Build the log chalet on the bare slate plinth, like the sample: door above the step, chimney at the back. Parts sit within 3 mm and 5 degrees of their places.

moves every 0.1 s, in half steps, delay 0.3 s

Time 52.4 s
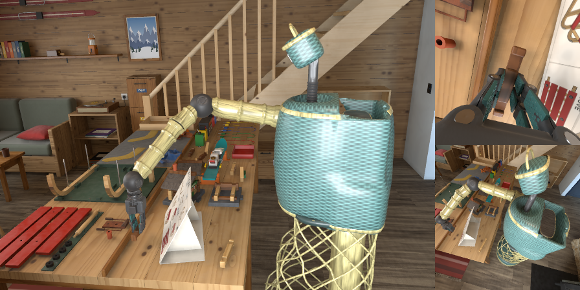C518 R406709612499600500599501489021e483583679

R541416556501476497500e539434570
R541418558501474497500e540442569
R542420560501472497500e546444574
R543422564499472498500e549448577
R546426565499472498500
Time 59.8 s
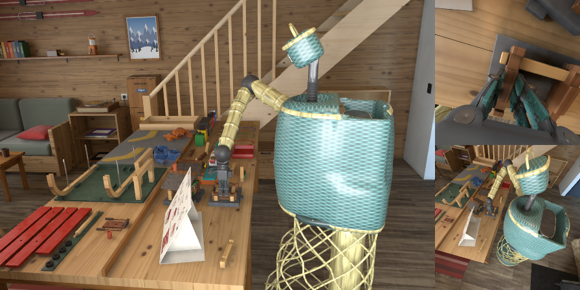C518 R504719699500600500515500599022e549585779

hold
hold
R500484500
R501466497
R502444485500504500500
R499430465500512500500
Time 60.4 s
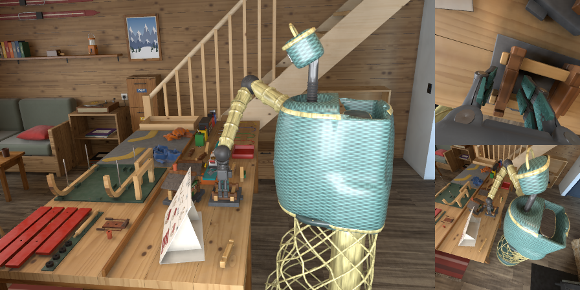C518 R504719698500600500515500599051e549585779

R499434429500526500500e470466472
R499448396500538500500e433474452
R500466380500544500500e408480434
R500478374500548500500e396488422
R502486372498552501500e396496415
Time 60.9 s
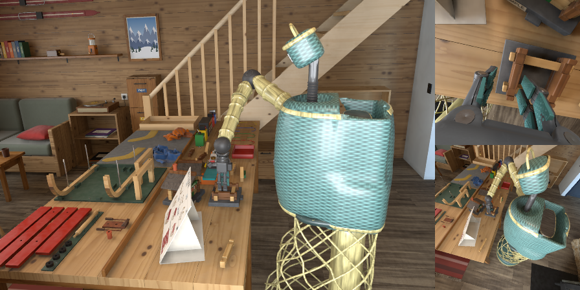C518 R504703687500600500529500596051e544575773

R502490372498556501500e399502410
R502496374498558501500
R502500374496560501500
R502504372496560501500
R502506372498558501500
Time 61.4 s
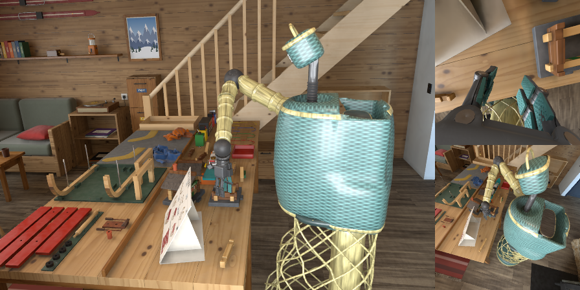C518 R504697654500600501571499571051e515574748

R502510374498556501500e425530387
R502514374498556501500
R502518374496556501500
R501520376496552501500
R502524378498546501500
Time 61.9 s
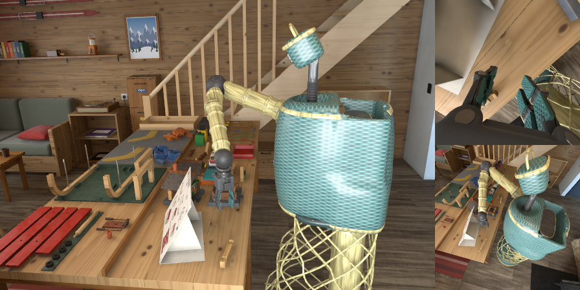C518 R505699619500600501597500523051e493579716

R502530384498542501500
R501534403498530501500
R500538427498520501500
R500540458
R499538484
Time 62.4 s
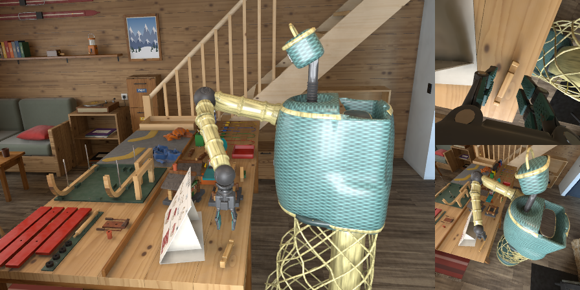C518 R505705587500600501598500478051e482589685

R499524496
R500512500498500501500
hold
R500502500
hold
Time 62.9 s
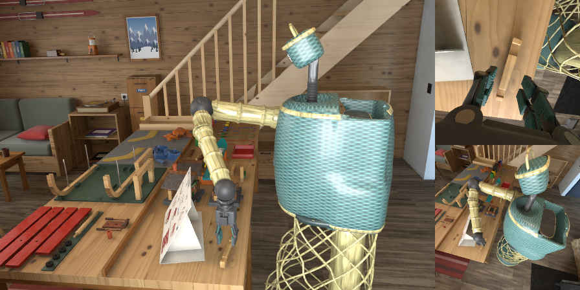C518 R505714579500600500596500472051e480595678

hold
hold
R501512502
R501524504
R502536506e496528499
R502544506500498500500e495534497
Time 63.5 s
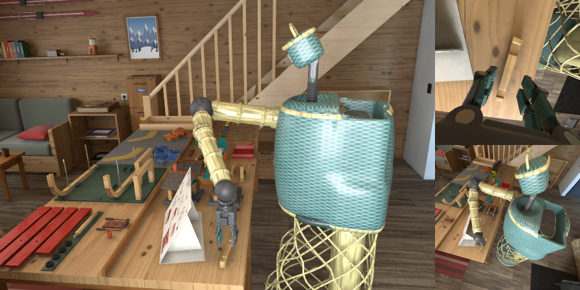C518 R505715579500600500596500472051e480596678

R499542504e496530495
R501536502
R500524500
R500514500
hold
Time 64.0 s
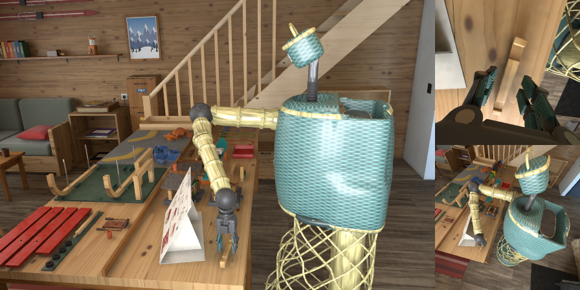C518 R505726580500600500596500473051e479604677

hold
R500500500500500500462
hold
hold
hold
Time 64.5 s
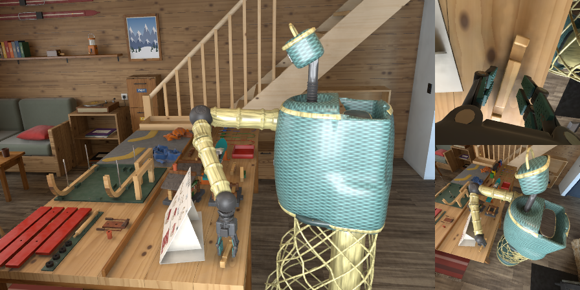C518 R505728580500600500596500473051e479605677

hold
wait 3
R500482500
R501460502
R500440519
R496430541
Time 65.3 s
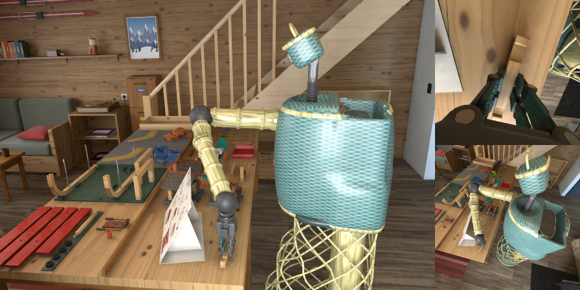C518 R505728580500600500596500473021e479604677

R494434569500498500500
R493446590
R492456601500498500500
R491466605502496499500e538464608
R490474608
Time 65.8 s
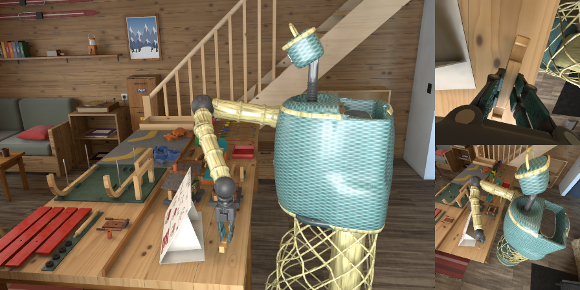C518 R504711592499600500597500474021e483590694

R488478610502496499500
R490480610
R490484610502496499500
R490486610e566482605
R490488610502498499500e572486601
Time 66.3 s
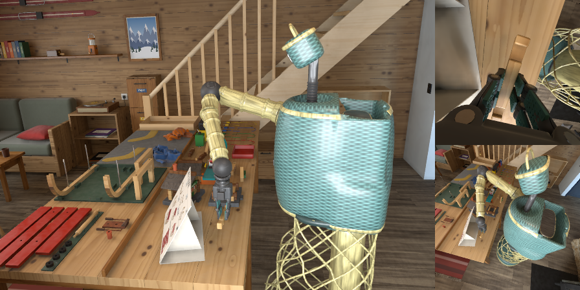C518 R502703621499600499597500477021e497580724

R491492612502496499500e578486595
R490492610502496499500e582488589
R490492610502496499500e586492586
R491494612502496499500e588494581
R490498610e588500575
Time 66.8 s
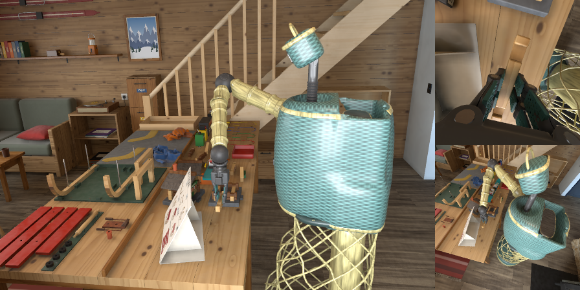C518 R500700652500600499598500480021e518576753

R491498612502498499500e594504571
R491500612502496499500e591506562
R490502610e589508556
R490506610502498499500e588514552
R490508610e583518545
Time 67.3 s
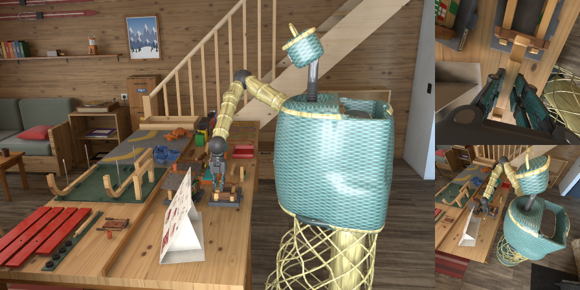C518 R498699679500600499599500483021e539576771

R493514597503498501500e570518537
R492520582e550520524
R494530548e518518511
R497534518e494516502
R498526501e484512497
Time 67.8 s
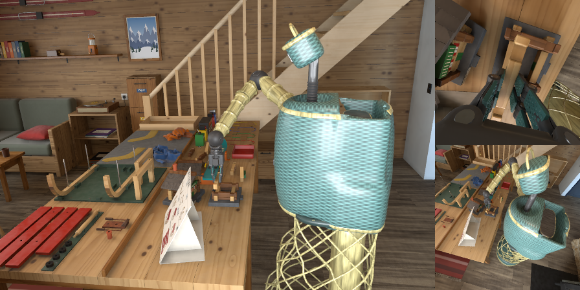C518 R496702710500600499599500486021e566582786

R499514498502500499500e489506497
hold
R500502500
hold
hold
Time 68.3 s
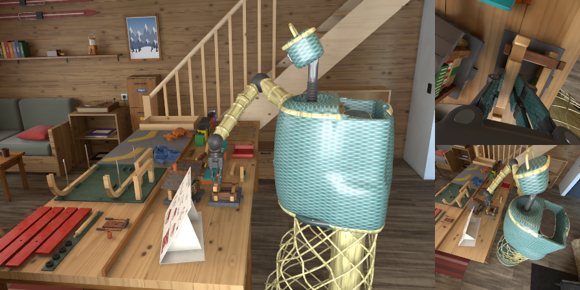C518 R495708715500600500599500486021e564584786

hold
R502504499
R502510499500498500500
R500514500
R500516500
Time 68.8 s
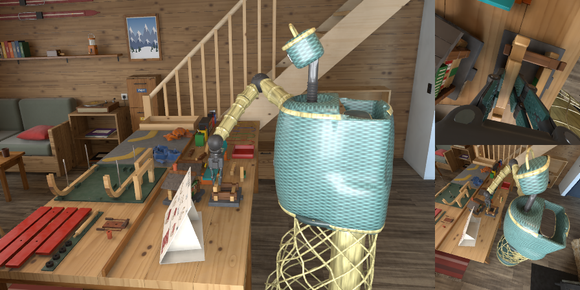C518 R495709715500600500599500486021e564585786

R500516500
R499514498
R499512498
R501510497
R502508499
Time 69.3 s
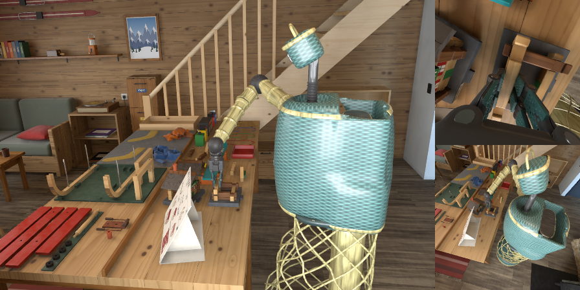C518 R495713715500600500599500486021e563586786

R500506500
hold
hold
R500500500500500500500
hold
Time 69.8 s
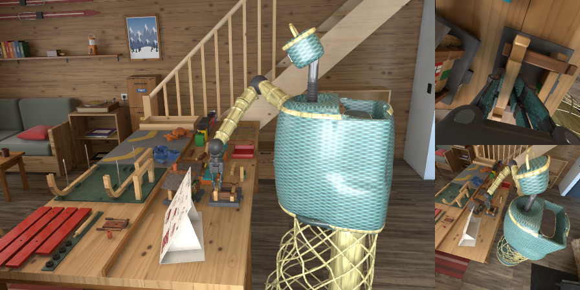C518 R495715715500600499599500486021e562587786

R499500498
hold
R499500498500500500530
hold
hold
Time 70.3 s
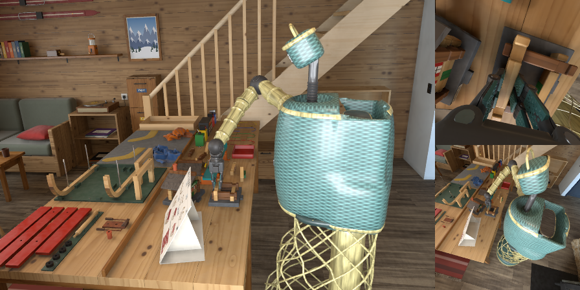C518 R495715715500600499599500486021e562587786

hold
hold
hold
R502488499502500499500
R502476499
R499458498
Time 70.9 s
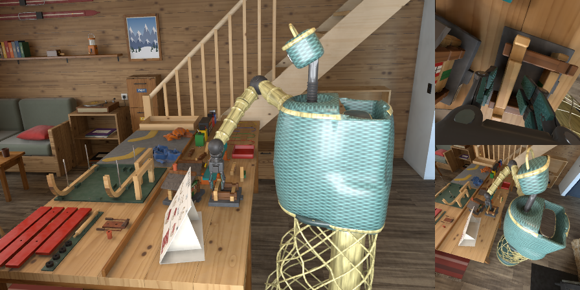C518 R495715715499600499599500486052e562587786

R499444498
R500446500
R500454500
R500468500
R499480498
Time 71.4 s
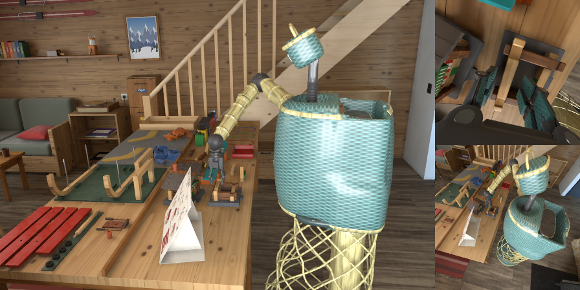C518 R495706715500600500599500487052e566583786

R499490498
hold
hold
hold
B500500496
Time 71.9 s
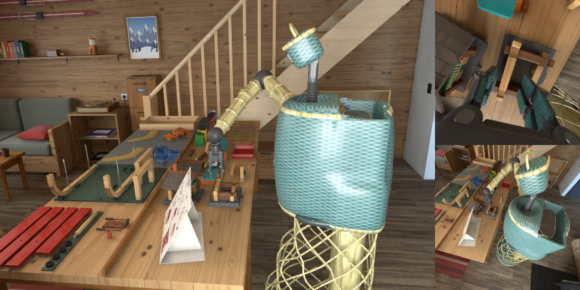C518 R495698715500600500599500487051e569579786

B500500490
B500500483
B500500476
R503500501 B500500469
B500500463
B500500456
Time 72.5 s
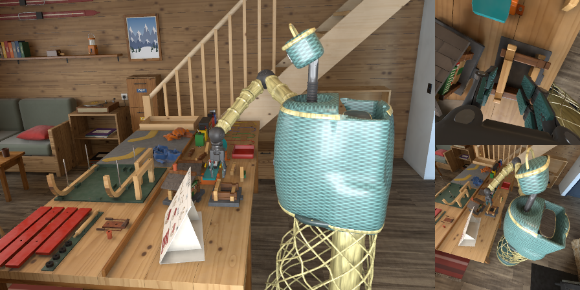C518 R499699719500600500599500483052e578579788

B500500450
B500500445
B500500440
R502498499500502500500 B500500435
B500500431
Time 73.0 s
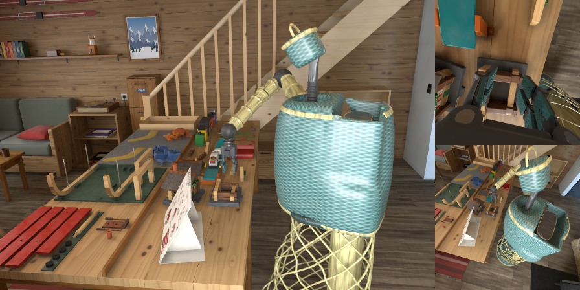C518 R516699734500600500595500469052e602580791

B500500427
B500500425
R500500500 B500500422
B500500419
B500500419
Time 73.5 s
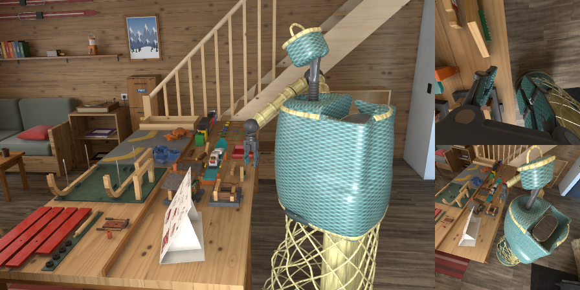C518 R551698753500600500584500445052e648580786

B500500418
B500500418
B500500418
B500500419
B500500420
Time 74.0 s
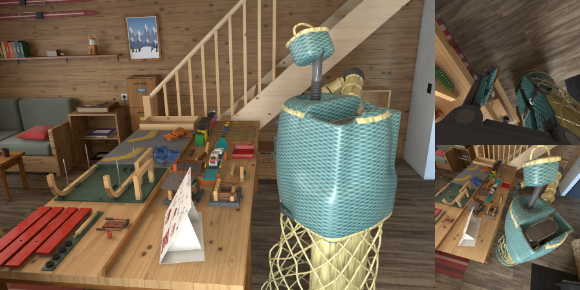C518 R598699764499600500563500422052e701580766

B500500423
B500500426
B500500429
B500500432
B500500437
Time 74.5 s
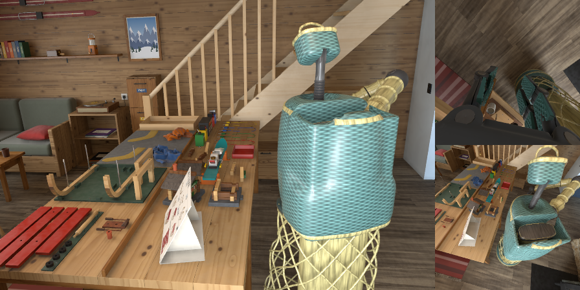C518 R650699759499600500534500406052e751580722

B500500442
R496500499 B500500447
B500500454
B500500460
B500500465
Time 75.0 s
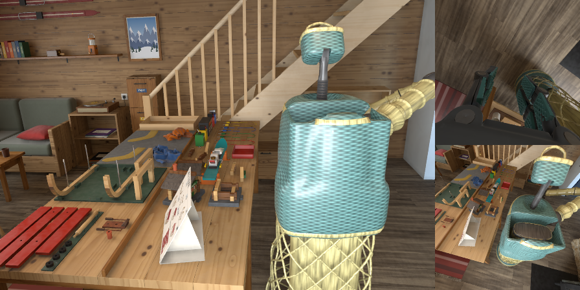C518 R685699744499600500509500400051e773580686

R498498501 B500500472
B500500479
B500500486
R497500503499498498500 B500500493
B502500498
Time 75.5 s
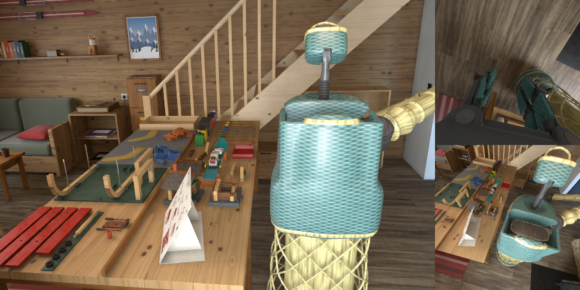C518 R702699733499600500496500400052e781580665

B509500500
B519500501
B527500500
B536500500
B543500500
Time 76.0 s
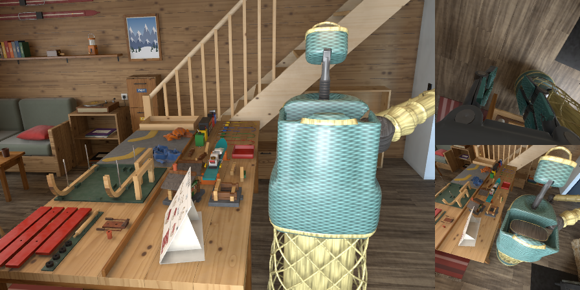C518 R705698733500600500495500400052e782579666

B550500500
B557500500
B561500500
B564500500
B566500500
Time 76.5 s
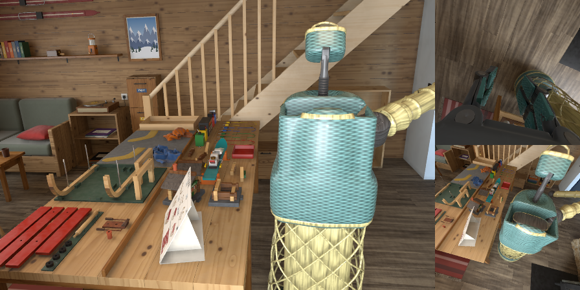C518 R710698756500600500495500400052e788579692

B567500500
B567500500
B565500500
B562500500
B558500500
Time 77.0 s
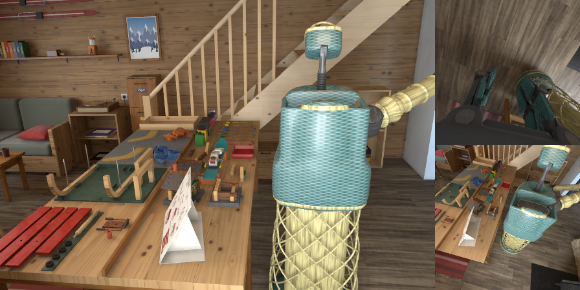C518 R718698792500600500495500400052e795579728

B552500499
B546500500
B538500500
B529500500
B521500500
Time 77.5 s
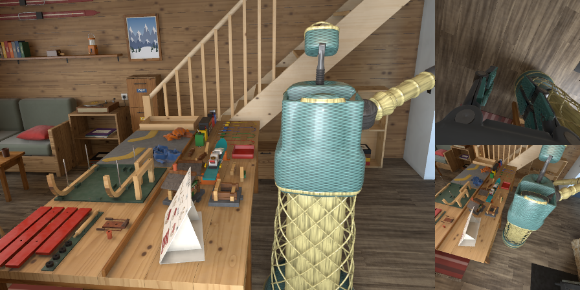C518 R725699823500600500495500400052e802579758

B513500500
B504500501
B500500506
B499500513
B499500521
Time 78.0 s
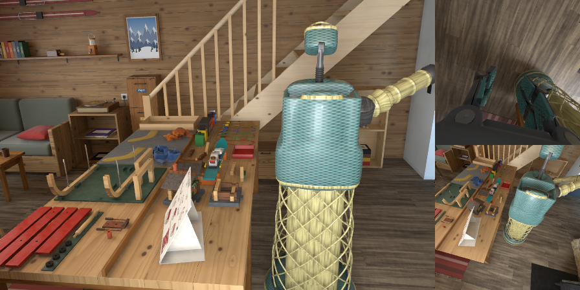C518 R728699835500600500495500400052e804579768

R497502503 B500500529
B500500536
R498498501 B500500543
R498498501 B500500550
B500500556
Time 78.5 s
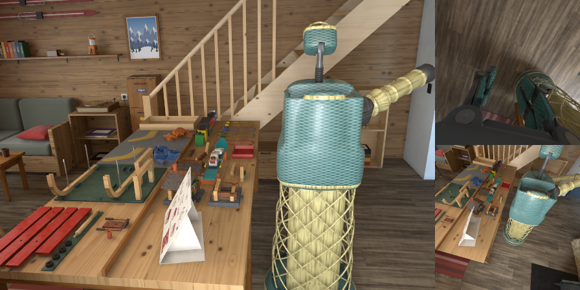C518 R720699841500600500501500400052e800579778

R496500501 B500500562
B500500566
B500500570
B500500575
B500500577
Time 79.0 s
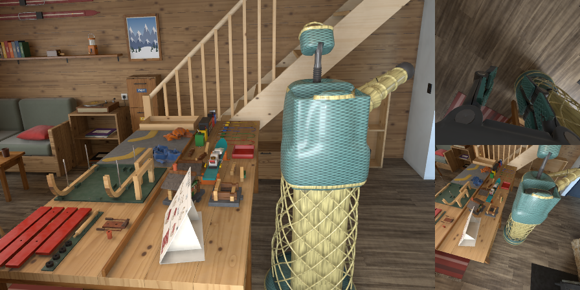C518 R692699856500600500521500402052e784579811

B500500579
B500500582
B500500582
R497500499 B500500581
B500500580
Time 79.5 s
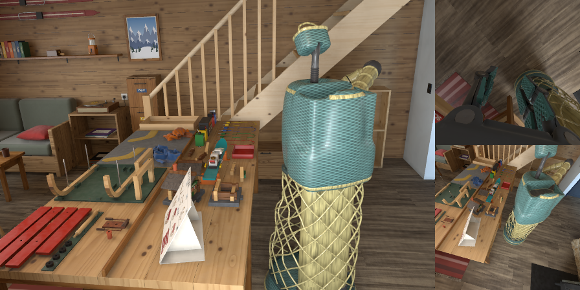C518 R644699868500600500551500414052e740579858

B500500579
B500500577
B500500574
B500500570
B500500565
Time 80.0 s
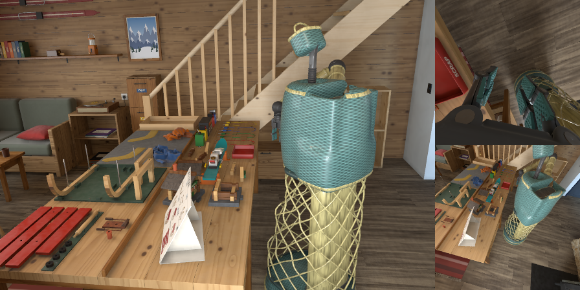C518 R596699864500600500575500433052e691579884

R502498499 B500500561
B500500555
B500500549
B500500542
B500500535
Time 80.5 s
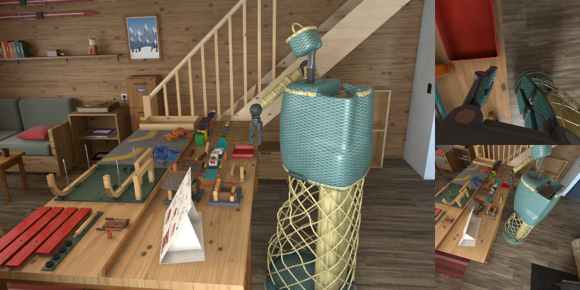C518 R562699852500600500588500453052e655579893

R502500499 B500500528
B500500520
R503498501 B500500513
R503498501
hold
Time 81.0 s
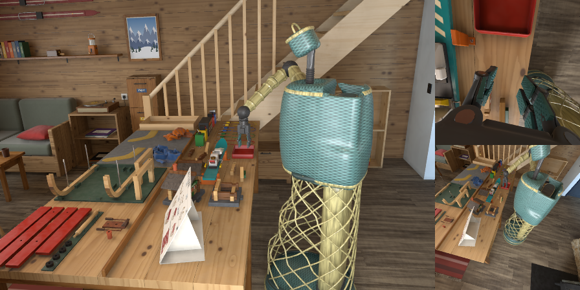C518 R542699839500600500594500467052e628579894

hold
hold
hold
R491500486
R480502471498498501500
